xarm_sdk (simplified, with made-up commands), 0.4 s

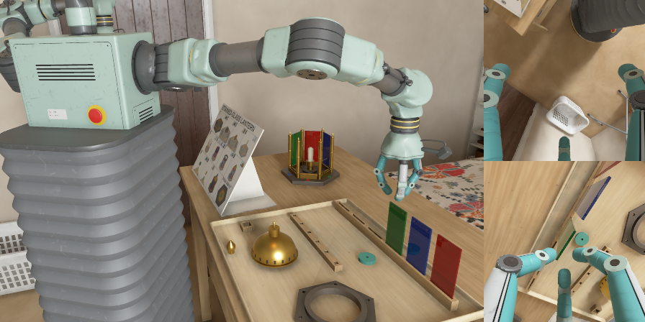R 74 -736 966, -1 -1 -100, -50 86 0, 25, tips 0 -21 147, 18 10 147, -18 10 146. L 413 190 1203, -1 0 -100, -98 -22 1, 142, tips 0 82 147, 71 -41 147, -71 -41 147. Base. Camera -815 -596 1371, 90 24 -35, 24 -97 -4
right.set_servo_cartesian([73.9, -736.2, 966.3, -179.8, -0.5, -149.8])
right.set_gripper_position(152)
right.move_thumb(0.0, -20.7, 146.5)
right.move_index(17.8, 10.4, 146.9)
right.move_middle(-17.9, 10.4, 146.3)
left.set_servo_cartesian([412.7, 190.1, 1202.5, 179.6, 0.0, -77.4])
left.set_gripper_position(850)
left.move_thumb(0.0, 82.0, 146.6)
left.move_index(71.1, -41.0, 146.5)
left.move_middle(-71.1, -41.0, 146.5)
base.move(0.0, 0.0, 0.0)

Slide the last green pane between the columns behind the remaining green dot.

right.set_servo_cartesian([70.9, -738.0, 965.5, -179.7, -0.3, -149.9])
right.set_gripper_position(151)
right.move_thumb(0.0, -20.8, 146.5)
right.move_index(17.2, 10.0, 146.7)
right.move_middle(-17.3, 10.0, 146.3)
left.set_servo_cartesian([409.1, 188.1, 1204.3, 179.9, 0.1, -77.5])
base.move(-0.4, -0.3, 0.0)
